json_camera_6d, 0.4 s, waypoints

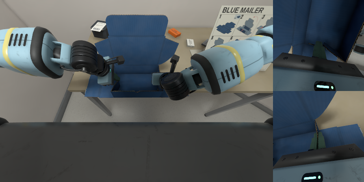R 123 -90 492, -2 -36 93, 100 -1 1, 2. L -100 -63 474, 28 19 94, 3 98 -20, 0. Base. Head 0 62. Camera 446, 0 -47 -88
{"right": {"position": [0.123, -0.090, 0.492], "rotation": [-0.008, -0.933, -0.359, 1.000, -0.014, 0.013], "gripper": 0.002}, "left": {"position": [-0.100, -0.063, 0.474], "rotation": [0.961, -0.079, -0.266, 0.025, 0.979, -0.201], "gripper": 0.000}, "base": [0.000, 0.000, 0.000], "head": [0.000, 1.082]}

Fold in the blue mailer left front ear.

{"right": {"position": [0.127, -0.086, 0.507], "rotation": [-0.003, -0.926, -0.376, 1.000, -0.002, -0.003], "gripper": 0.000}, "left": {"position": [-0.165, -0.084, 0.483], "rotation": [0.857, -0.163, -0.489, 0.059, 0.974, -0.221], "gripper": 0.000}, "base": [0.000, 0.000, 0.000], "head": [-0.001, 1.081]}
